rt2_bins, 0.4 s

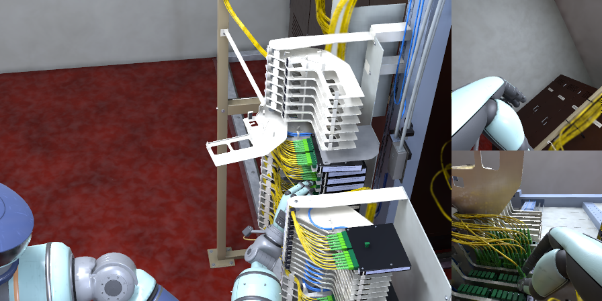R 357 -734 983, 58 -81 8, -11 2 99, 0, tips 14 37 124, 18 54 124, 7 45 62, -10 43 56. L 514 113 1167, 21 -98 5, -96 -22 -20, 96, tips 15 12 123, 21 -106 124, 4 -106 125, -13 -107 122. Camera -992 -296 2306, 75 -12 -65, -15 -99 1

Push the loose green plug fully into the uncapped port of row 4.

0 129 131 128 134 128 128 254 129 128 128 128 128 128 128 128 128 128 128 128 128 128 128 128 128 128 0 128 128 128 128 128 128 128 128 128 128 128 128
